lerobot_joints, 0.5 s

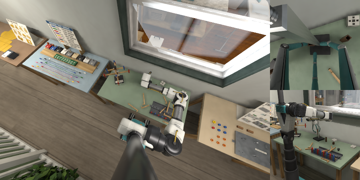R joints 73 11 -99 94 45 -75 -131, 631 118 135, 43 6 -90, -64 -68 -36, 46, tips 0 -33 200, 24 14 200, -24 14 200. Torso joints 424. Base. Camera 38 20 1180, 35 15 -92, 39 -92 0
{"j1.pos": 72.9, "j2.pos": 11.2, "j3.pos": -99.5, "j4.pos": 93.9, "j5.pos": 44.9, "j6.pos": -74.5, "j7.pos": -131.3, "grip.pos": 26, "thumb_x.pos": 0.0, "thumb_y.pos": -33.2, "thumb_z.pos": 199.8, "index_x.pos": 24.0, "index_y.pos": 13.8, "index_z.pos": 199.7, "middle_x.pos": -23.7, "middle_y.pos": 13.7, "middle_z.pos": 199.9, "t1.pos": 424.0, "forward.pos": 0.0, "left.pos": 0.0, "turn_left.pos": 0.0}

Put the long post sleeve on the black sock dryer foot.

{"j1.pos": 72.4, "j2.pos": 11.2, "j3.pos": -99.8, "j4.pos": 92.7, "j5.pos": 44.7, "j6.pos": -73.6, "j7.pos": -131.7, "grip.pos": 24, "thumb_x.pos": 0.0, "thumb_y.pos": -27.3, "thumb_z.pos": 198.8, "index_x.pos": 23.7, "index_y.pos": 14.2, "index_z.pos": 199.7, "middle_x.pos": -23.7, "middle_y.pos": 13.8, "middle_z.pos": 199.9, "t1.pos": 423.9, "forward.pos": 0.0, "left.pos": -0.1, "turn_left.pos": 0.0}
